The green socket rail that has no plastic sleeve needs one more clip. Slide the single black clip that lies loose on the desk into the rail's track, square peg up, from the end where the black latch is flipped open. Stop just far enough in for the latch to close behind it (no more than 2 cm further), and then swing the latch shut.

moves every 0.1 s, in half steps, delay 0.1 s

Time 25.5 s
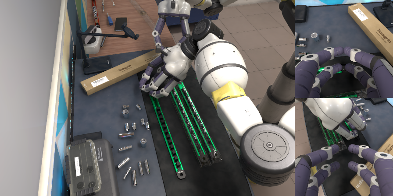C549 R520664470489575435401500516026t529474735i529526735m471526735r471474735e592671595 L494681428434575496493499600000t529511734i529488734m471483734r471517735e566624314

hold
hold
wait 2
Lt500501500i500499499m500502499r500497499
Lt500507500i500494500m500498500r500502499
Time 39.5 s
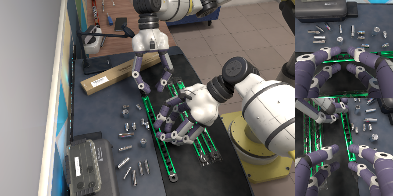C549 R500675422506585447401500488026t529474735i529526735m471525734r471474735e569647548 L511682370434574488482500598017t529521734i529479734m471479734r471521734e609612270

hold
hold
L496490500t500502500i500497500m500497500r500503500
L490478502
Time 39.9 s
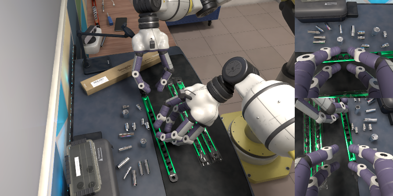C549 R500675422506585447401500488026t529474735i529526735m471525734r471474735e569646548 L511682370434574488482500598017t529522734i529479734m471479734r471521734e609612270

L476470498i500498500m500498500r500502500
L464474492
L458486489
L464500490
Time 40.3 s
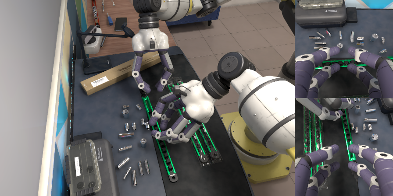C549 R500675422506585447401500488026t529474735i529526735m471525734r471474735e569646548 L505676369434574488482500598022t529523734i529476734m471476735r471524735e607610270

L478510494
L492516498
L500518500
L502516500
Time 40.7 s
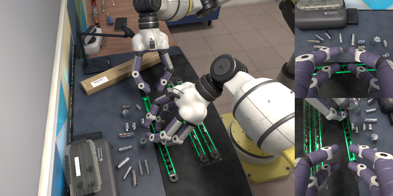C549 R500675422506585447401500488026t529474735i529526735m471525734r471474735e569646548 L501678368435575488482500598022t529523734i529476734m471476734r471523734e606610271

L502512500
Lr500502501
Lm500498501r500503501
hold
Lr500504502
L504512502m500497501
L508512502r500505502
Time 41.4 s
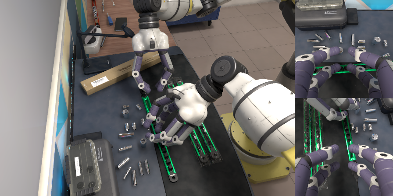C549 R500675422506585447401500488026t529474735i529526735m471525734r471474735e569646548 L501679368434574488482500598022t529523734i529476734m471478734r471522734e607611271

L514512504
L520512506m500496501r500506502
L524512506m500496502
L524512506m500496502r500505502
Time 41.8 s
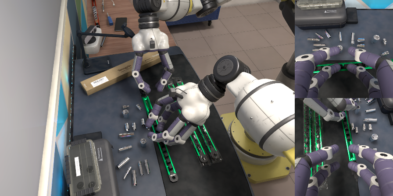C549 R500675422506585447401500488026t529474735i529526735m471525734r471474735e569646548 L504679368434574488482500598022t529523734i529476734m471477734r471524735e607611271

L520506506m500496502
L520502506r500499499
L520500506m500501499r500497498e502494498
L520500506m500502499
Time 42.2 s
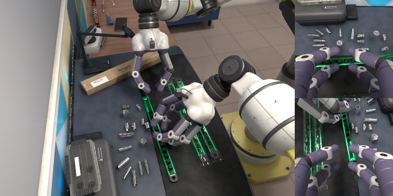C549 R500675422506585447401500488026t529474735i529526735m471525734r471474735e569647548 L508680369434574488482500598022t529523734i529476734m471473736r471526735e608612271

L514500504
L510502502r500499500
hold
L502500502
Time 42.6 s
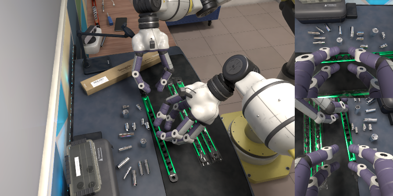C549 R500675422506585447401500488026t529474735i529526735m471525734r471474735e569646548 L511680370434574488482500598022t529523734i529476734m471475735r471524734e608611270

hold
hold
R500500490e502502486 L498496500
R502502476 L496492498
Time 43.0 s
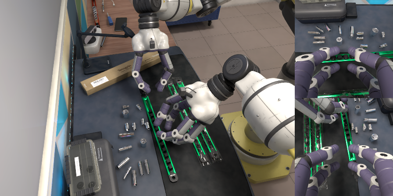C549 R500675422506585447401500488026t529474735i529526735m471525734r471474735e569646548 L511680370434574488482500598022t529523734i529476734m471475735r471524734e608611270

R503504456 L494484496
R503508444 L490480496
R503514446 L484482496500502500500
R503522458 L476486494500504500500
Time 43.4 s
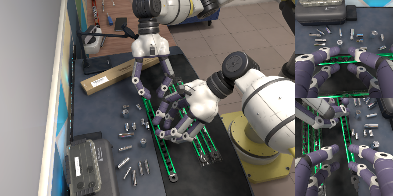C549 R500676413507585447401500488026t529474735i529526735m471525734r471474735e569645541 L509677370434574488482500598022t529523734i529476734m471475735r471524734e608610270

R502526476 L474490492500504500500
R502524488e508516490 L476494492500504500500m500501500
R500520498 L482496494
R500518500 L488498496
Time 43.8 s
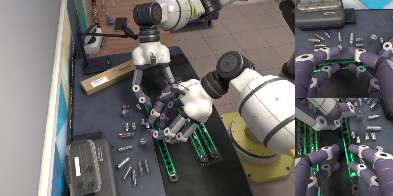C549 R501681408506585448401500488026t529474735i529526735m471525734r471474735e569645536 L505675369434575489484500599022t529523734i529476734m471475735r471524734e608609270

L494498498
hold
L500500500
hold
hold
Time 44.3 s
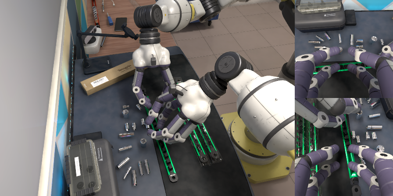C549 R501683408506585447401500488026t529474735i529526735m471525734r471474735e570647536 L503674368434574490485500599022t529523734i529476734m471476735r471524734e608609270

hold
R502500500
R506500500
R508500502
R510500502
R510500504
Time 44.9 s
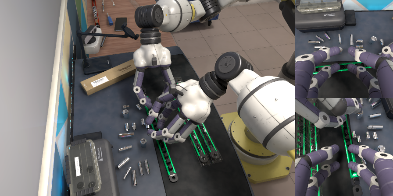C549 R502683408506585447401499489026t529474735i529526735m471525734r471474735e570647537 L503675368434574490485500599022t529523734i529476734m471476735r471524734e608609270

R510500504
R510500502
R510500502
R512500502
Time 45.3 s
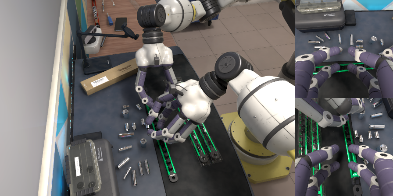C549 R504683409505585447401499489026t529474735i529526735m471526735r471474735e571649539 L503675368434574490485500599022t529523734i529476734m471476735r471524734e608609270

R510500504
R510500504
R510502504
R510502504
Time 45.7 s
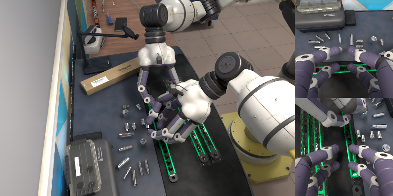C549 R506683409505585447401499489026t529474735i529526735m471526735r471474735e572650540 L503675368434574490485500599022t529523734i529476734m471476735r471524734e608609270

R510500502
R508500502
R504500500
hold
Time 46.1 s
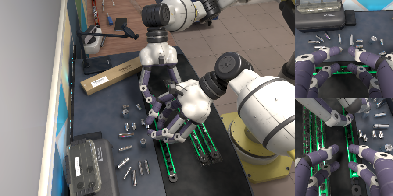C549 R508683410505585447401499489026t529474735i529526735m471526735r471474735e572651541 L503675368434574490485500599022t529523734i529476734m471476735r471524734e608609270

hold
R498492500
R496480500
R490468500e492482490
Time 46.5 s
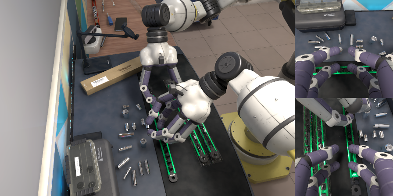C549 R508683410506585447401500488026t529474735i529526735m471526735r471474735e572651541 L503675368434574490485500599022t529523734i529476734m471476735r471524734e608609270

R484462504e490478490
R474474518500504500500e490484502
R468490536502506500500 L500502500500502500500
R467504544500508500500 L502506502500504500500
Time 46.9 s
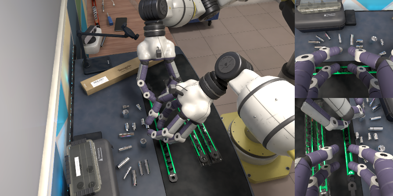C549 R505676410506585447401500488026t529474735i529526735m471526735r471474735e570647540 L503675368434574490485500599022t529523734i529476734m471476735r471524734e608609270

R469504542500506500500 L504510502500506500500
R474504534500504500500 L506514500500506500500
R480500524500504500500 L504516500502504500500
R490500512 L502514500502504500500
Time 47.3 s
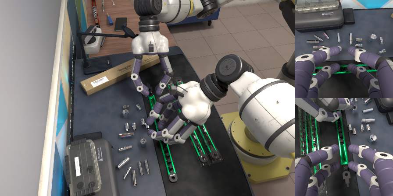C549 R499676419504585447400500493026t529474735i529526735m471526735r471474735e569647546 L503676369434574491488500599022t529523734i529476734m471476735r471524734e610609269

L500512500
L500512500
L502514500t500501500m500501500
L502518500t500497499i500505498m500505498r500497499
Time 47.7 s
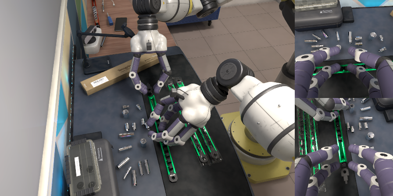C549 R497676421503585447400500495026t529474735i529526735m471526735r471474735e569647547 L504678369433574493490500599022t529523734i529476734m471477734r471522734e611609268

L502520500t500493497i500512496m500511496r500491497
L500520500t500488495i500518493m500517493r500485494
Lt500489496i500516494m500518493r500483494
L502518500t500494498i500509496m500517494r500484494
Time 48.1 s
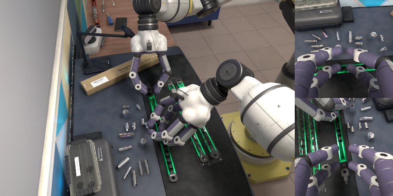C549 R497676421503585447400500495026t529474735i529526735m471526735r471474735e569647547 L504679369433574493490500600005t529517731i529487731m471479733r471521733e611609268

Lt500500501i500501500m500513496r500488496
R498502500t500501500i500499500m500499500r500501500 Lt500506502i500492503m500505499r500496499
R498510500t500504499i500495499m500495499r500505499 Lt500508503i500489504m500501500r500500501
R498516500500502500500t500501500i500499500m500499500r500501500 Lt500507503i500488505m500499502r500501502
R498522502t500504499i500496499m500496499r500504499
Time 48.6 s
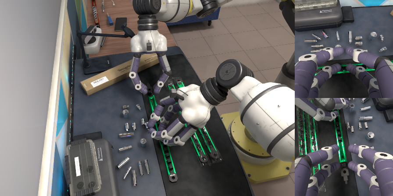C549 R497677421503585447400500495024t529475735i529525734m471525734r471475734e569647547 L504679369433574493490500600007t529518732i529486731m471479733r471521733e611609268

R498522502500502500500t500499500i500501500m500501500r500499500e508516500 Lm500499503r500502503
R498520500500502500500
R498516498i500501501 Lm500498502
Lm500498502r500503502
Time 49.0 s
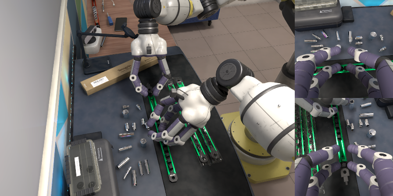C549 R497681422502585447400500496021t529476734i529523734m471523734r471477734e570650547 L504679369434574493490500600018t529522734i529479734m471479734r471520734e611609268

hold
Rt500505500i500495500m500496500r500504500
Lr500504502
Rt500505500i500494499 Lm500497502
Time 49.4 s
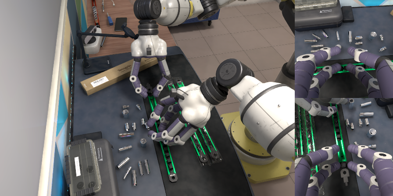C549 R496682421502585447400500496021t529477734i529523735m471523734r471477734e571650547 L504679369434575493490500600018t529522734i529478735m471479734r471520735e611609268

Rt500505500i500494500m500496500r500504500
Rt500505500i500495500m500496500r500504500 Lr500505502
Rt500505500i500495500m500496500r500504500
Rt500505500i500495500m500496500r500504500
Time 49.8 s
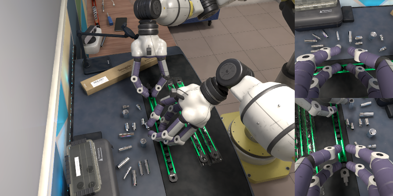C549 R496682421502585447400500496007t529484734i529516735m471518734r471482734e570650547 L504679369434575493490500600018t529522734i529478735m471479734r471520735e611609268

Rt500505500i500495500m500501500r500499500
Rt500501500i500499500m500499500r500501500 Lm500496502r500506502
Rt500501499i500497498m500495498r500505498
Rt500504497i500493496m500491496r500509496
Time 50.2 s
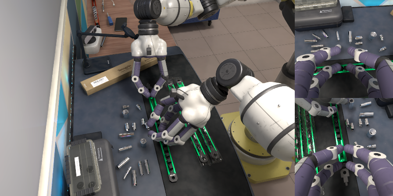C549 R496682421502585447400500496000t529489735i529512735m471518735r471482735e570650547 L504679369434575493490500600018t529522734i529478735m471479734r471521735e611609268

Rt500506497i500490496m500489496r500511496
Rt500503498i500495497m500492497r500507497 Lm500495502r500506502
Rt500501500i500499499m500496499r500503499 Lr500507502
Rt500501500
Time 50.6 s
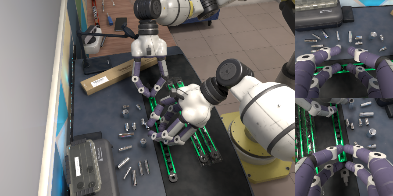C549 R496682421502585447400500496000t529489733i529510733m471516734r471484734e570650547 L504679369434575493490500600018t529522734i529478735m471479734r471521734e611609268

R500502500t500500499i500499500
R500502500500496500500t500501500r500504499 Lm500494502r500507502
R500502500500492500500
R500502498500488500500t500502500i500496499m500494498r500506498
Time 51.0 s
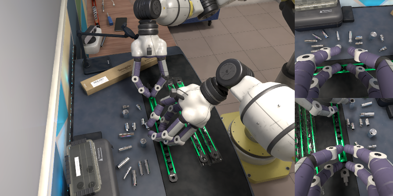C549 R497682422503585447400500494000t529488734i529512734m471517734r471483734e570650547 L504679369434575493490500600018t529522734i529478735m471479734r471521734e611609268

R502502498500484500500i500497499m500495498r500505498 Lm500494503r500508503
R502502496500484500500t500501499i500498499m500496499r500504499
R502502496500488500500 Lm500493503
R502502494
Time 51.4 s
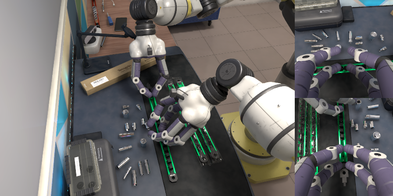C549 R497682421508585448401499484000t529488734i529511734m471517734r471483734e569647546 L504679369434575493490500600018t529522734i529478735m471479734r471521734e611609268

R502504492
R500504490
R500504490
Lm500492504r500509504
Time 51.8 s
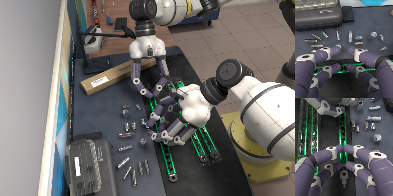C549 R498682420509585448402499483000t529488734i529511734m471517734r471483734e569646544 L504679369434574493490500600018t529522734i529478735m471479734r471521734e611609268

hold
hold
R498506502
R498504504
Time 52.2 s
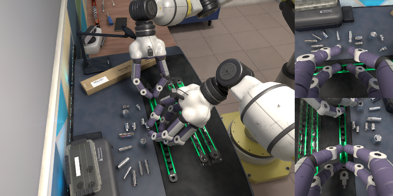C549 R498682420509585448401499483000t529488734i529511734m471517734r471483734e569646544 L504679369434574493490500600018t529522734i529478735m471479734r471521734e611609268

R498504506 Lr500510503
R498504506t500501500 Lm500491503
Rt500497500i500502500m500499499r500501499 Lm500491504r500510504
Rt500491501i500509501m500505500r500496500
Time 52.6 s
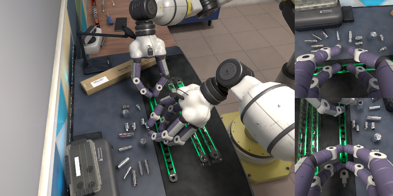C549 R498682421508585448401499483000t529488734i529511734m471517735r471483735e569646545 L504679369434575493490500600018t529522734i529478735m471479734r471521734e611609268

Rt500487501i500514501m500508500r500492500 Lm500490504r500511504
Rm500509500r500492500
Rt500494500m500506500
Rm500502500
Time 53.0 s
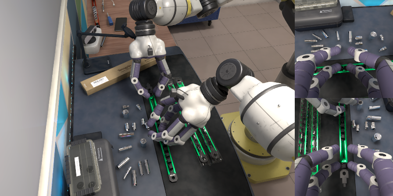C549 R498682421509585448401499483023t529475735i529524735m471525734r471476734e569646545 L504679369434575493490500600018t529522734i529478735m471479735r471521735e611609268

hold
Lm500489503
R498500504500502498500 Lr500512503
R498500508500506498500
R498498516498512500500 Lm500489504
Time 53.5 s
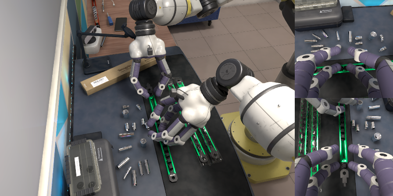C549 R498682421509585448401500484026t529474735i529525735m471526734r471474734e569646545 L504679369434575493490500600018t529522734i529478735m471479734r471521734e611609268

R498496520498518500500e514530526
R498496524498520500500
R498496522498518500500 Lr500513504
R504500514498512498500 Lm500488504
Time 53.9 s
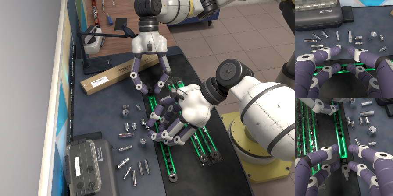C549 R497681426501584446400499497026t529474735i529525735m471526734r471474734e571651551 L504679369434575493490500600018t529522734i529478735m471479734r471521734e611609268

R508502508500506498500
R514504502500502498500
R518506500
R518506498 Lr500514504
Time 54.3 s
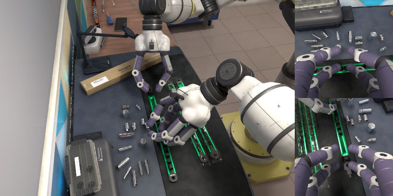C549 R499681427499584445400500502026t529474735i529525735m471526734r471474734e573655554 L504679369434575493490500600018t529522734i529478735m471479734r471521734e611609268

R514504498 Lm500488505
R508502498 Lm500487505r500514505
hold
hold
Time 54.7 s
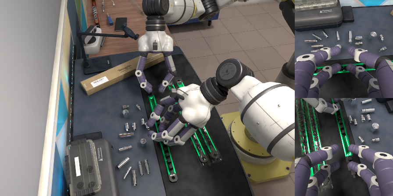C549 R502681427499584445400500502026t529474735i529525735m471526734r471474734e574656555 L504679369434575493490500600018t529522734i529478735m471479734r471521734e611609268

hold
hold
Lr500515504
Lm500486505
R498502498
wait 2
R498502500 Lr500516505
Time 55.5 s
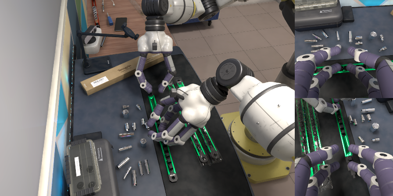C549 R502681427499584445400500501026t529474735i529525735m471526734r471474734e574656555 L504679369434575493490500600018t529522734i529478735m471479734r471521734e611609268

Lm500485505
hold
R500504496
R502506494
R502506494
R500504494
R500502494 Lm500484505r500517505
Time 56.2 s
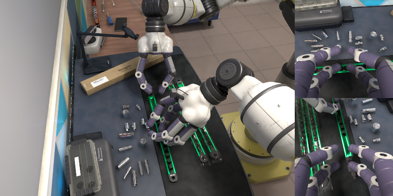C549 R502682426499584445400500501026t529474735i529525735m471526734r471474734e574656555 L504679369434575493490500600018t529522734i529478735m471479734r471521734e611609268

R500502494
R500502494
R500504494
R500504496
